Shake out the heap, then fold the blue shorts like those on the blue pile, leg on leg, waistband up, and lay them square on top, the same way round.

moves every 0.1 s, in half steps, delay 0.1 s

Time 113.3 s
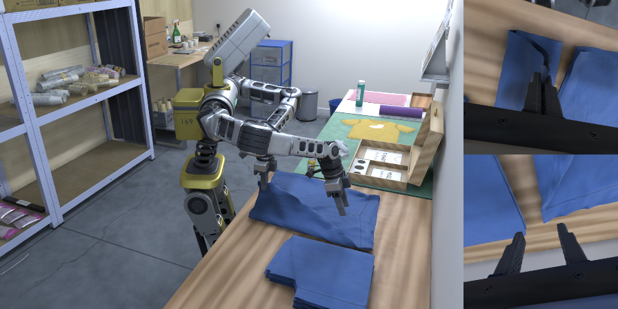C526 R587684527532594486540500592046e511607501 L525696585500600500540500592003e556626648

R478500476500506500500 L492498487500506500500 B500500513
R482500478500506500500 L491500489500506500500 B500500512
R483500480500506500500 L492500491500506500500 B500500511
R483500482 L494500492500504500500 B500500510
R485500483500504500500 L494500492500504500500 B500500509
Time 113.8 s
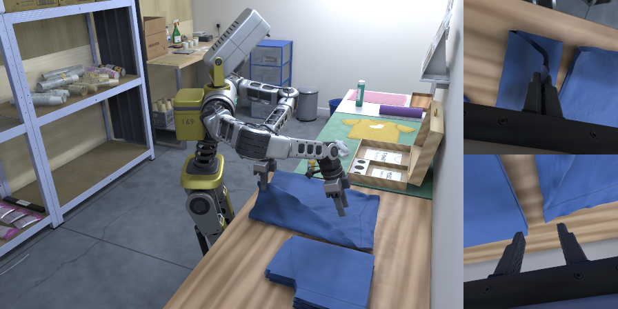C526 R587684526532594486541500591046e510609499 L525696584500600500541500591003e553626649

R486500483500504500500 L494500494500504500500 B500500508
R488500486499504502500 L494500494 B500500506
R489500488499504502500 L495500494500502500500 B500500505
R491500489 L495500494500504500500 B500500504
R492500491500502500500
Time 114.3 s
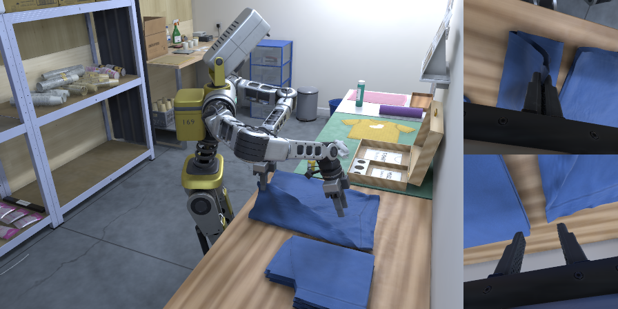C526 R586684525531594486542500591046e509610498 L524696584500600500541500591003e552627649

R494500494 L499500497
R495500494500502500500 L499500497
hold
hold
R500500500
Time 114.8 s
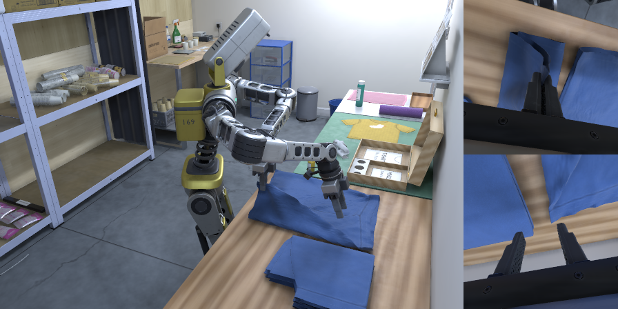C526 R585684524531594485543500591046e508611498 L524696583500600500542500591003e551627648

hold
R513510500
R529522501e527508508
R538530499503500499500e531520510
R542536499e536518513
R543542497503500499500
